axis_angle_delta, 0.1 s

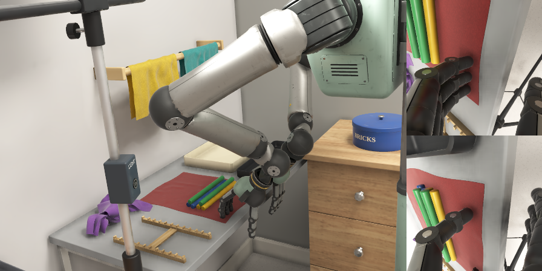R 393 -72 767, 65 2 -76, -76 0 -65, 73, tips 0 -10 144, 23 80 144, 0 80 144, -23 80 144. L 389 101 768, 64 1 -77, -77 -1 -64, 78, tips 0 85 140, 23 -10 147, 0 -10 147, -23 -11 147. Base. Camera -245 1092 1393, 55 -78 -31, -83 -55 -9

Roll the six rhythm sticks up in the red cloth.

right position: -0.5 -0.1 -0.2; rotation: 0.29 0.96 0.01 0.6; gripper: 7.2; thumb: 0.0 0.2 0.0; index: 0.0 0.0 0.0; middle: 0.0 0.0 0.0; ring: 0.0 0.0 0.0
left position: -0.6 0.0 -0.1; rotation: -0.18 0.91 -0.37 0.2; gripper: 7.7; thumb: 0.0 0.0 0.0; index: 0.0 0.1 0.0; middle: 0.0 0.1 0.0; ring: 0.0 0.1 0.0
base: 0.0 0.0 0.0
